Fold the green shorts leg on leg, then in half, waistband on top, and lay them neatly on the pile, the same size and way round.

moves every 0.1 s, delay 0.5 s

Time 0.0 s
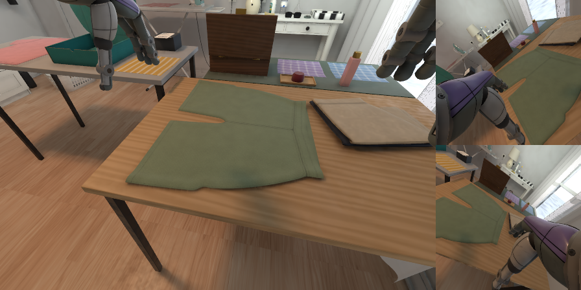C541 R540516286500600500535500594096t515488623i521606624m504606625r487607622e600491241 L463527331500600500466500406096t515512623i521394624m504394625r487393622e393519288 E520542

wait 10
R500501501 L500501500m500501500r500501500
R503508506t500506501i500494501m500494500r500494500 L499506500t500494501i500506501m500506500r500506500
R505516512500499500500t500511501i500489501m500488500r500488500 L498513500500499500500t500489501i500511501m500512500r500512500
R508523518500498500500t500511501i500488501m500488500r500488500 L497519500500498500500t500489501i500512501m500512500r500512500
R509526521t500512500i500488500m500488500r500488500 L496522500t500487500i500512500m500512500r500512500
R510529523500498500500t500512500i500489500m500488500r500489500 L496524501500499500500i500507500r500506500
R511532526500498500500t500510501i500495500m500497500r500494500 L496526501500498500500t500489500i500505500m500503500r500506500
R512535528500498500500t500502500m500499500r500499500 L496528500500497500500t500498500i500501500m500502500r500502500
R512538530500498500500t500502500i500499500m500499500r500498500 L495531500t500497500i500501500r500505500
R513539531501498500500t501516498i500490499m500493499e505524504 L495532501500498500500t501483499i500510500m500506500
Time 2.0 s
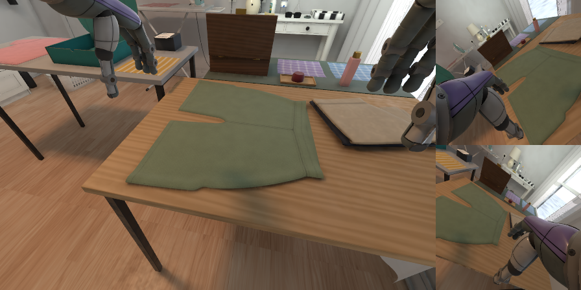C541 R542522292500600500533500594080t515499624i521594626m504595625r488595622e602497243 L462533331500600500467500406080t515501624i521406626m504406625r488405622e391521286 E520542

R514540532501497500500t500500499i500499500m500498500r500498500e505522503 L495533501500497500500t500499500i500501500m500502500r500502500
R514540532t500505500i500496500m500497500r500499500 L495532500500497500500t500494500i500503500m500503500r500501500
R514541532501498500500t499492500i500504500m500501500 L494533500t499508500i500498500
R512538531501498500500 L495531500500498500500
R512537530500497500500 L495531500500497500500
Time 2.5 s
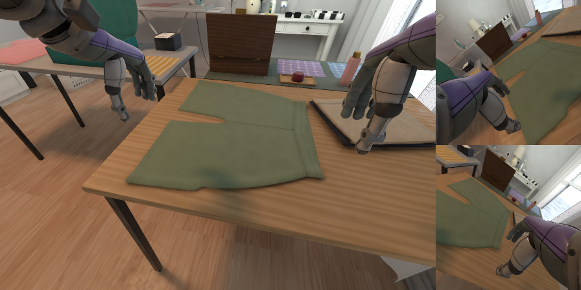C541 R548540306500600499530501596063t515509625i521586626m504587625r488587622e605510246 L460547332500600500470500405064t515491624i521413626m504412625r488413622e386525280 E520542

R513537529t500498500 L496530500
R512534527501498500500 L496527501500498500500
R510531525501498500500 L496525500500498500500
R509528523501498500500 L496523500
R507523519 L497520500500498500500
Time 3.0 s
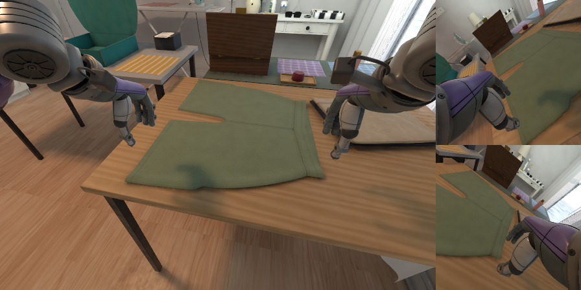C541 R555559322500600500525500597059t515511624i521584625m504584625r488585622e605521249 L457563332500600500475500403058t515489624i521416626m504415625r488415622e383527275 E520542

R507520516501499500500 L497517500
R504511509 L499509500
R502505504
L500500500
hold
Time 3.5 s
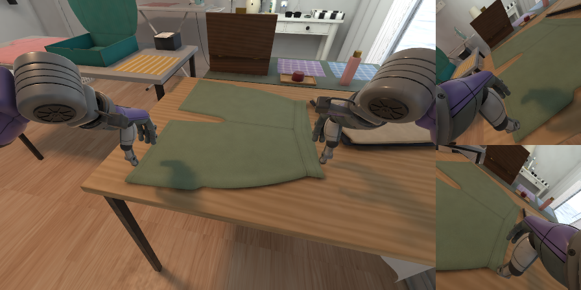C541 R560576335500600499522501598060t515509624i521584625m504585625r488585622e603529252 L455577332500600500478500403059t515490624i521416626m504416625r488415622e382529273 E520542

E498501
E482511
E453528
E418549
E388567
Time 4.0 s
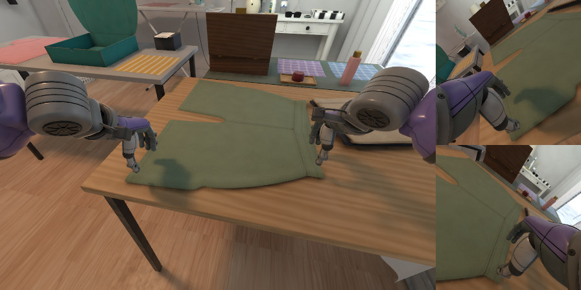C541 R562580338500600500521500598060t515509624i521584625m504585625r488585622e602530253 L454580332500600500479500402059t515490624i521416626m504416625r488415622e382529273 E520542

E372577
E373576
E393564
E427544
hold
hold
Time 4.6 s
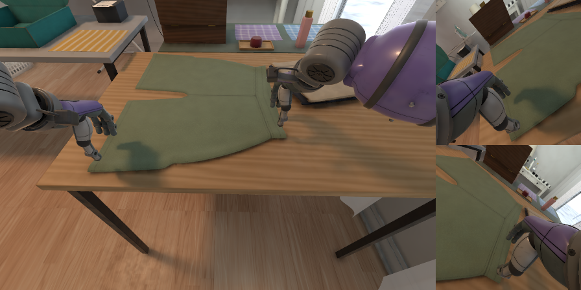C553 R523576355500600500488500599060t515509624i521584625m504585625r488585622e588526288 L423576314500600500512500401059t515490624i521416626m504416625r488415622e374525235 E502553

hold
hold
hold
hold
hold
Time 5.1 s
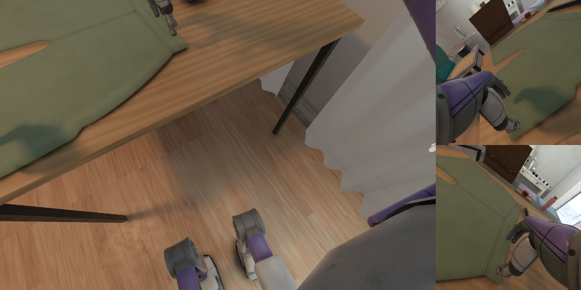C568 R466572358500600500446500584060t515509624i521584625m504585625r488585622e554522326 L395571278500600500554500416059t515490624i521416626m504416625r488415622e385521184 E476568

E512492
E539475
E573453
E603434
E617425
E610430
E584446
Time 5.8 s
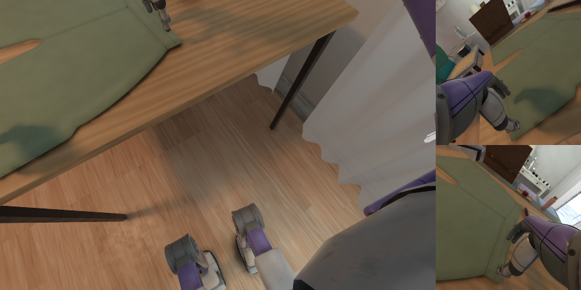C567 R470572359500600500448500586060t515509624i521584625m504585625r488585622e557522324 L396572280500600500552500414059t515490624i521416626m504416625r488415622e383521188 E477567

hold
hold
hold
hold
hold
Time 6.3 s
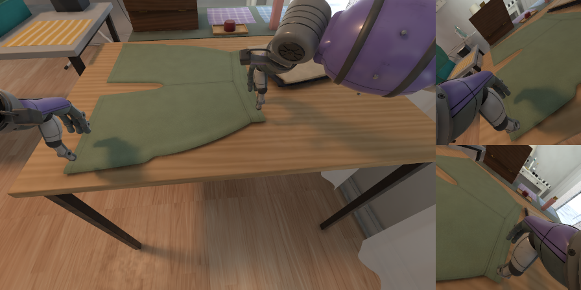C548 R535578351500600500499500600060t515509624i521584625m504585625r488585622e594528277 L432578321500600500501500400059t515490624i521416626m504416625r488415622e375527247 E508548

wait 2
R500505499 L500505500
R500510499 L500510500
R500515499 L500515500
R500516499 L500517500
R500516499 L500516500
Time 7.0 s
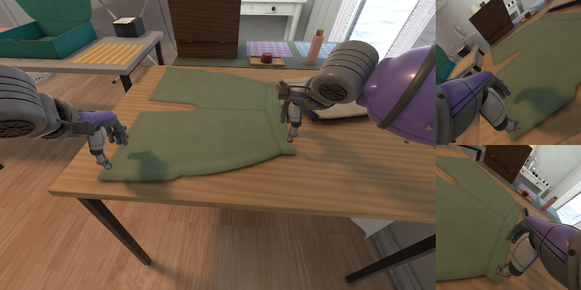C545 R545579347500600500507500600060t515509624i521584625m504585625r488585622e597529269 L440579325500600500493500400059t515490624i521416626m504416625r488415622e377528256 E512545

R499513498 L500513500
R500507499 L500507500
L500503500
hold
hold
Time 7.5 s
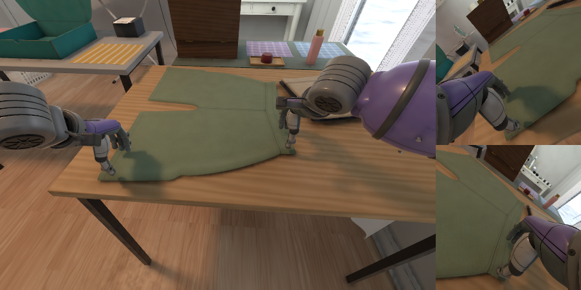C545 R545585346500600500507500600060t515509624i521584625m504585625r488585622e597533268 L440586325500600500493500400059t515490624i521416626m504416625r488415622e377529256 E512545

R500501500
R500502500 L500501500
R500503500 L500503500
R500503500 L500504500
R500503500 L500503500
R500503500 L500502500
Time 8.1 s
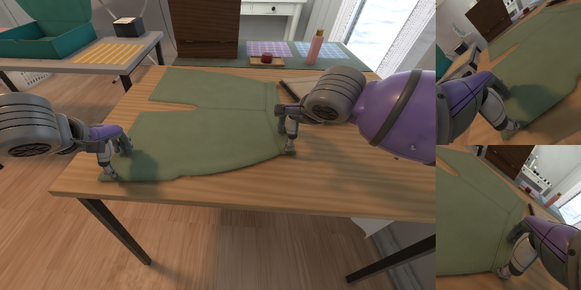C545 R545587346500600500507500600060t515509624i521584625m504585625r488585622e597533268 L440587325500600500493500400059t515490624i521416626m504416625r488415622e377529257 E512545

R500503500 L500503500
R500503500 L500503500
R500503500 L500504500
Rm500500501
R500503500
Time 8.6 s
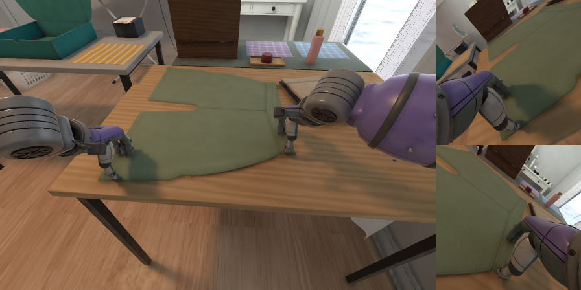C545 R545589346500600500507500600060t515509624i521584625m504585625r488585622e597534268 L440589325500600500493500400059t515490624i521416626m504416625r488415622e377530257 E512545

Rm500499501
Rt500500501 L500502499i500498499
R500504500
Ri500500501 L500503500
Li500499500
R500503500t501500500 Li500499501
Rt501502500i500498500m500498500r500495500
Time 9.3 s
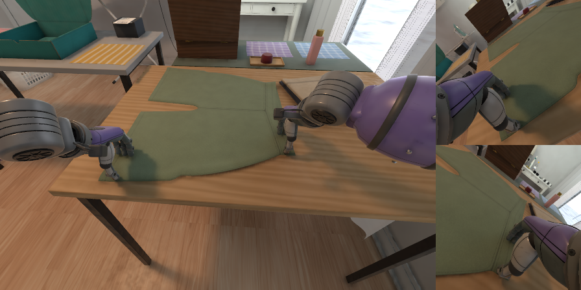C545 R545589346500600501507499600060t515509624i521584625m504584625r488585622e597534268 L440589325500600501493501400059t515490624i521416625m504416625r488415622e377530257 E512545

Rt501509499i500494499m500497499r500494500
Rt501517498i500490499m500494499r500494500 Lm500500501
Ri500490499m500494499r500495500
Rt501516498i500488499m500492500r500494500 Lt500496500i500503500m500503500r500503500
R500503501t502525493i499480496m500488498r500493500 L500503501t500495500i500505500m500505500r500505500
R500503502t502530489i499476494m500486498r500493500 L500503502t500495500r500505500
R501503502t502526489i499478494m500487497r500492500 L500503503t500495500i500505500m500505500r500505500
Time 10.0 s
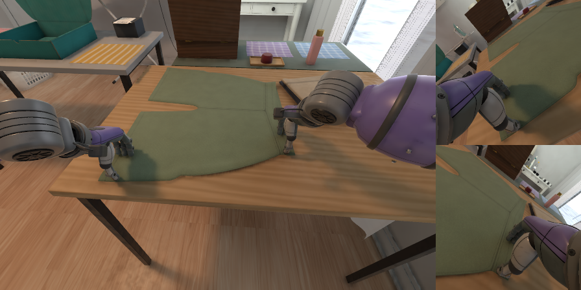C545 R545589346500600501507499600054t515513625i521582626m504582625r488580622e597534268 L440589325500600501493501400060t515491624i521416625m504416625r488415622e377530257 E512545

R501502503t501517493i500484496m500489499r500491500 L500503503t500496500i500505500m500505500r500505500
R501502503i500484496m500492499r500492500 L500503502t500496500i500505500m500505500r500505500
R501503504t502517493i500483495m501492499r500494500 L500503502t500496500i500505500m500505500r500505500
R501504504t502520491i500482494m501491498r500494500 L500503503t500496500i500505500m500505500r500505500
R501504503499500500500t502521490i499481493m501490497r500495500 L500503503t500496500i500505500m500505500r500505500
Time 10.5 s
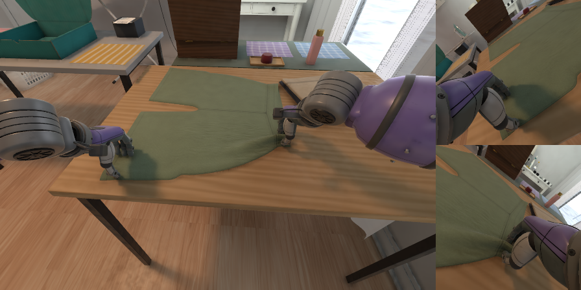C545 R545589347500600501507499600005t517544618i520562622m504566623r488571622e597535269 L440589326500600501493501400052t515486624i521419625m504419625r488420622e377530257 E512545

R501503503t501522489i499480493m500490497r500495500 L500503503t500496500i500505500m500505500r500505500
R501504504t501523488i499479492m500490496 L500503503t500496500i500505500m500505500r500505500
R502504504t502524488m500490496r500497500 L500503503t500496500i500505500m500505500r500505500
R501504503t502525487i499479491m500489496r500497500 L500503503t500496500i500505500m500505500r500505500
R501503503i497479491 L500504503t500495500i500505500m500505500r500505500
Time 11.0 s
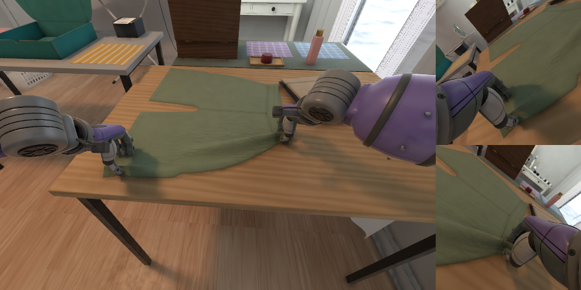C545 R545589349500600501506499600002t518543620i521560624m505560624r488560622e596535269 L440589328500600501493501400041t515481624i521425625m504426625r488427622e378530259 E512545

R500503504t500526487 L500503503i500505500m500505500r500505500
R500503504t500528486m501490496r500498500 L500503502t499495500i500505500m500505500r500505500
R501503504i493479491 L500504503t499494500i500506500m500505500r500505500
R501503504t501528485i494478490m501490496r500498500 L500503503i500506500m500505500r500505500
R501504504 L499503503i500506500m500505500r500505500
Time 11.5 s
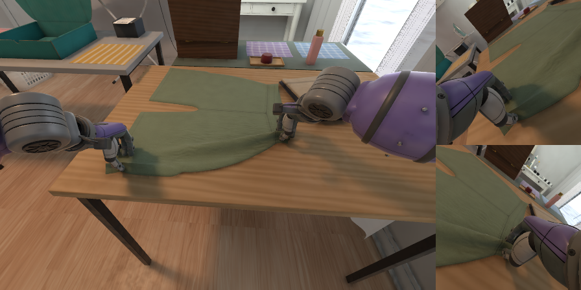C545 R545589350500600500507500600000t521542621i527558625m504557624r488555622e595535270 L440589329500600501493501400030t516477624i521432625m504432625r488435622e378531260 E512545

R500503504t500529484i491479491m500490495r500498500 L499504503t500497499i500507499m500505500r500505500
R501503503t502529484i495476489 L499503503i500508499m500505500r500505500
L500503502i500507499m500505500r500505500
R502504501m501490496 Li500506500m500505500r500505500
Li500507500m500505500r500505500
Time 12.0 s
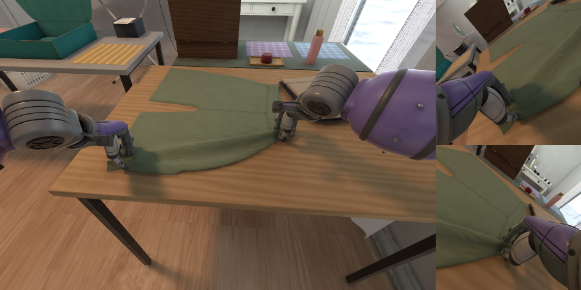C545 R545589352500600500506500600000t519542621i526558625m505555624r488552622e594535271 L440589331500600500493500400021t515474625i521438626m504439625r488443622e378531261 E512545

R501503501 Lt500499500i500507499m500505500
Rt502530484i496475489 Li500508498m500506500
Rm500490495r500499500 Lm500506500
Lt501480495i499511496m500504498
Rt502531483m501489495 Lt503465488i498518492m501507495
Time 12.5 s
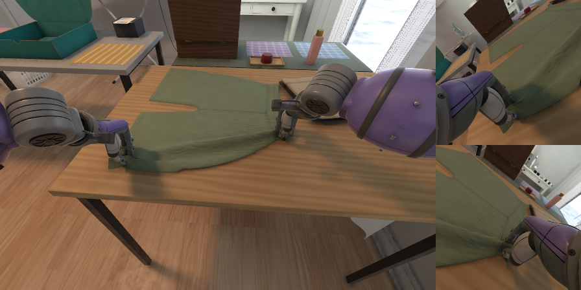C545 R545589353500600500506500600000t518542622i523558626m504554624r488550622e594535271 L441589332500600500493500400013t515473625i521445626m504446626r488450622e379532261 E512545

L499504500t505457480i497523488m501509493
Rr500499500 Lm501511494
R501504500i496475488m500489494 Lt505459480
Li497523487
R501503501 L499502500t505459480m501512493
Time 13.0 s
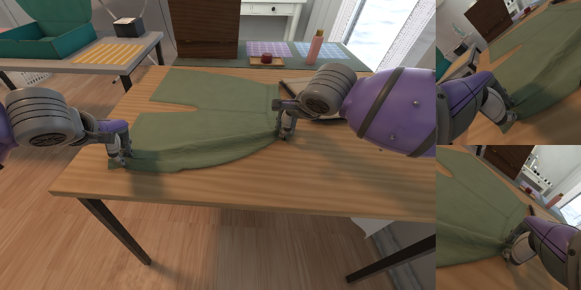C545 R545589353500600500506500600000t518542622i523558626m503553625r488550622e594534271 L441589332500600500493500400004t515471625i521452625m504452625r488453622e379532261 E512545

R502499502i497474488 L499495502
R502495503 L500487505t505459480m501513493
R501491504t503532483 L500479508i496524487
R501487506 L501475510
R501485507 L501474512
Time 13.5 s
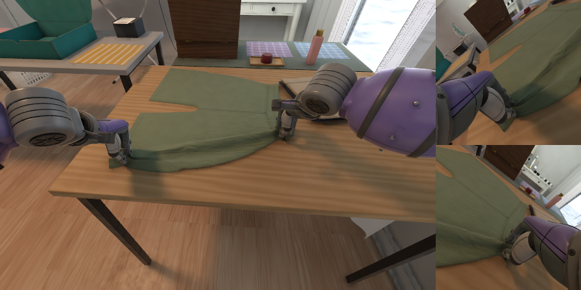C545 R545589353500600500506500600000t517542622i522558626m503553625r488549622e594534271 L441589332500600500493500400002t515469624i521452625m504452625r488453622e379532261 E512545

R501485508t504532482i498472488r500499500 L501474514t505459480
R501486508m502488494 L501475514
R500488507i498472487 L501477514
R501490506t504533481i498472487 L500481512e505495509
R501492505m502488494r500499500 L500485510
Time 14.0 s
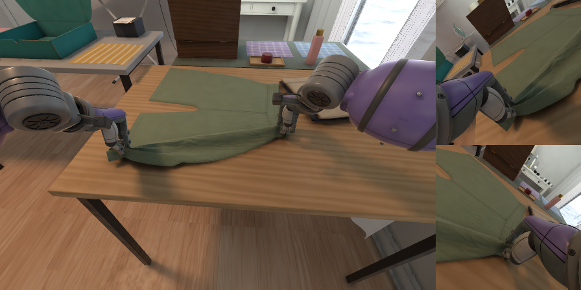C545 R545585354500600500506500600000t517543623i522559627m503553625r488549622e593532272 L441580335500600500493500400002t515468624i522451625m505452625r488453622e380531263 E512545

R501495504 L500492506
L501498502
hold
hold
hold
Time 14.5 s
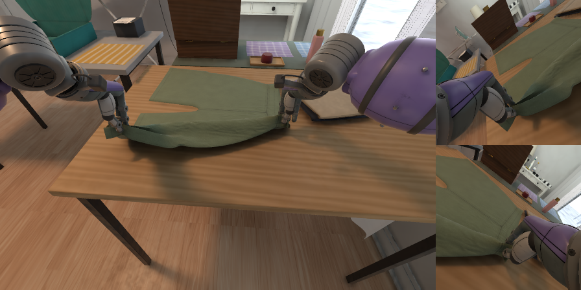C545 R546579358500600500506500600000t517542623i522558627m503553625r488548622e591529274 L441569342500600500493500400002t515468624i522451625m505452626r488453622e382529268 E512545

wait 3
R500497502 L500494505
R500493505 L500487511
R500490508 L501481515
R501489510 L502479518
R501487512 L502477522
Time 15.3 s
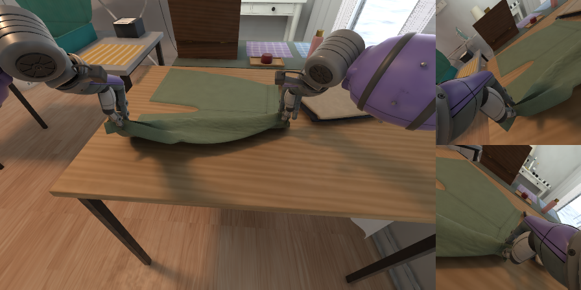C545 R546578359500600500506500600000t517542623i522558627m504553625r488547622e590529274 L441568343500600500493500400002t515468624i522451625m505452626r488453622e383530269 E512545

R501486514 L502476524
R501486515 L502475527
R502487516 L502475530
R502487517 L502476532
R501487518 L502478533e522489522
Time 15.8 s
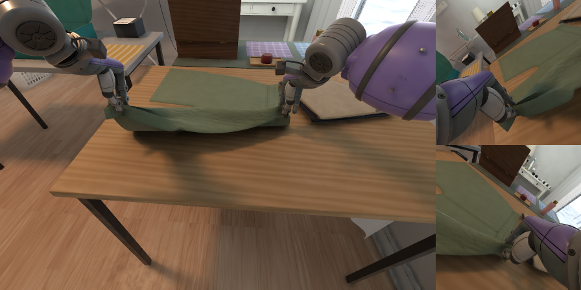C545 R546574363500600500507500600000t517542623i522558627m504553625r488547622e587527276 L442559351500600500493500400002t515468624i522451625m505452626r488453622e387529276 E512545

R501488519 L503479535501500500500
R501490519 L503481535
R502492519 L502485535
R502493519 L502487534
R502495517 L502491532
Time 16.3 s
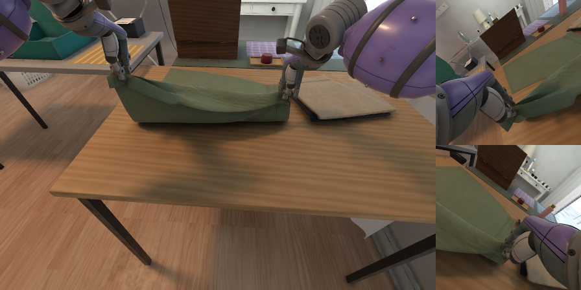C545 R547567371500600499506501600000t517542623i522558627m504553625r488547622e580524280 L443547366500600499493499400002t515468624i522451625m505452626r488453622e397525287 E512545

R501496516 L502493529
R501498514 L501496525
R500499511 L501498521
R501500507 L500499513
hold
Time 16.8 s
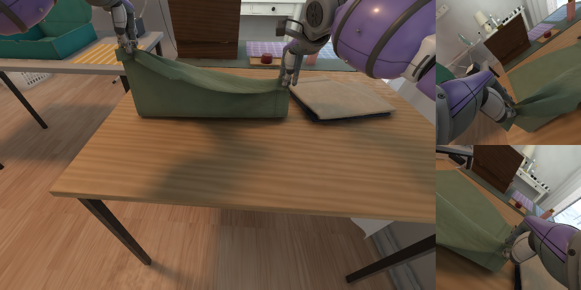C545 R547563381500600499506501600000t517542623i522558627m504553625r488547622e568522285 L444539383500600499493499400002t515468624i522451625m505452626r488453622e411520298 E512545

hold
L500500499
hold
hold
hold
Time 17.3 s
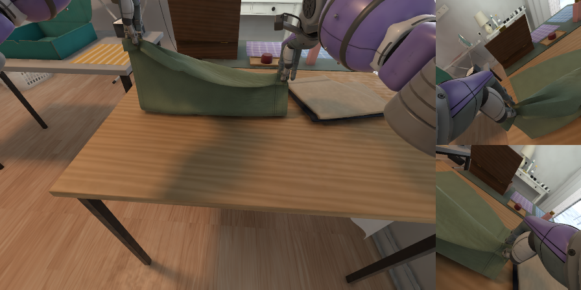C545 R548562386500600500506500600000t517542623i522558627m504553625r488547622e556521288 L444538392500600500493500400002t515468624i522451625m505452626r488453622e421517302 E512545

R500500499
hold
R501500498 L501499499 B502500500
R501500497 L501499497 B503501501
R502500496 L501500497 B504501501
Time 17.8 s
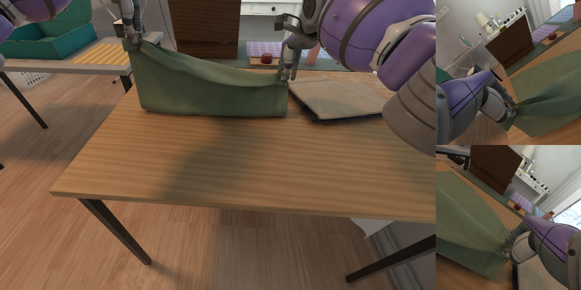C545 R548562386500600500506500600000t517542623i522558627m504553625r488547622e556521288 L444538392500600500493500400002t515468624i522451625m505452626r488453622e421517302 E512545

R501500495 L501501496 B504501501
R502499494 L502500495 B505501501
R502500493 L503500494 B506501502
R502500492500501500500 L502500494 B507501502
R502500491 L502500493500501500500 B508501502
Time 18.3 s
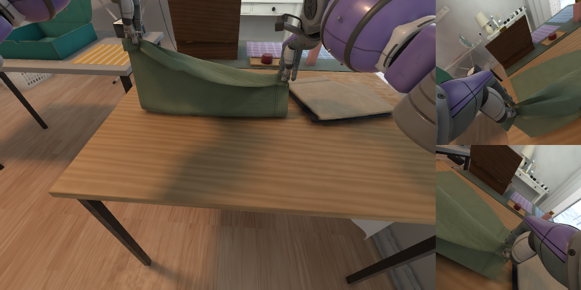C545 R548562384500600500507500600000t517542623i522558627m504553625r488547622e560521287 L445538391500600500493500400002t515468624i522451625m505452626r488453622e420518301 E512545

R503500491 L503499492 B508501502
R503500490 L503499491e491498495 B509502503
R503500489 L502500490e491498496 B510502503
R503500487500501500500 L503499490499501499500 B511502503
R504500487 L504501489 B512502503
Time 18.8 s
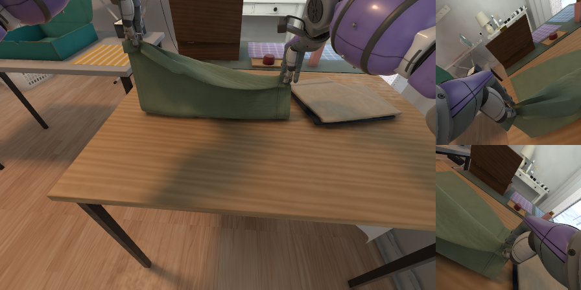C545 R549562381500600500508500600000t517542623i522558627m504553625r488547622e569522285 L446538388500600500493500400002t515468624i522451625m505452626r488453622e417519300 E512545

R505500486 L505499489500501500500 B512502503
R503500486 L503500488 B513502503
R504500484499501501500 L503500487500501500500 B513502504
R504500484 L504500487 B514503504
R504500484500501500500 L504500486 B514503504
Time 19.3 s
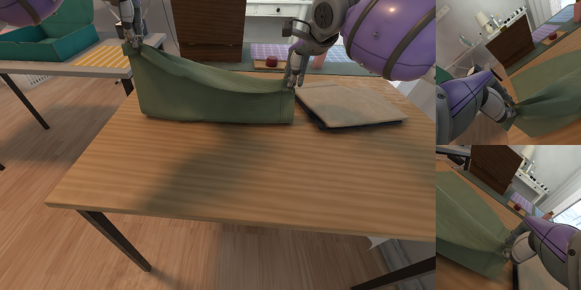C545 R550562375501600500508500600000t517542623i522558627m504553625r488547622e578522281 L448538383500600500492500400002t515468624i522451625m505452626r488453622e413519298 E512545

R504499483 L504500485499501500500 B515503504
R505500482 L505500485 B516503504
R505500481499501500500 L505499485500501500500 B516503504
R504500482 L505500485 B517503504
R504499481500501500500 L504500484500501500500 B517503505
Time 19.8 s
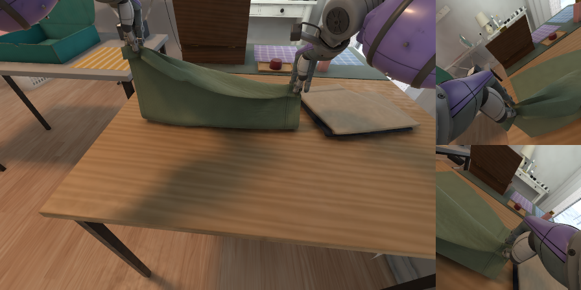C545 R552562367500600500510500600000t517542623i522558627m504553625r488547622e587522277 L450538377500600500491500400002t515468624i522451625m505452626r488453622e408521296 E512545

R505499481 L505499484 B517503505
R505501480 L505500484499501500500 B517503505
R504500480499501500500 L505500483499501500500 B518503504
R504500480 L505500483 B518503504
R505500480500501500500 L504500483500501500500 B518503505
